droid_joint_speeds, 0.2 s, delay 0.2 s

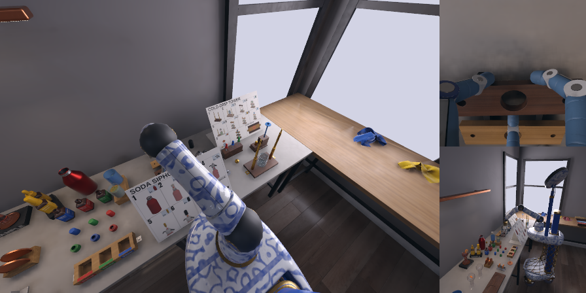R joints -23 54 -18 87 21 42 -67, 578 96 30, 0 0 -100, 46 89 0, 65, tips 0 -37 146, 33 17 145, -41 25 146. Torso joints 586. Base. Camera 7 110 789, 56 -35 -75, -53 -85 0

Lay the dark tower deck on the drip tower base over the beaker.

[-0.09, -0.41, -0.28, 0.13, -0.01, 0.35, -0.12, 0.65, 0.000, 0.000, 0.000, -0.001, 0.006, 0.000, -0.001, -0.008, 0.001, 0.001, 0.000, 0.000, 0.00]
